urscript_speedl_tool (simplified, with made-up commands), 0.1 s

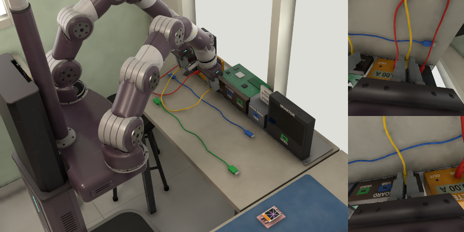R 64 1199 1456, 16 98 10, -55 0 83, 11. L -46 1169 1553, 15 98 11, -55 0 83, 11. Base. Camera 2051, -5 68 74, 100 7 0

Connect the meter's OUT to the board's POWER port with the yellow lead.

right: speedl(in_tool([-0.008, -0.001, 0.004, 0.00, -0.02, 0.00]), a=5)
right: rq_move(255)
left: speedl(in_tool([0.000, 0.000, 0.000, 0.00, 0.00, 0.00]), a=5)
left: rq_move(254)
set_base([0.000, 0.000, 0.00])
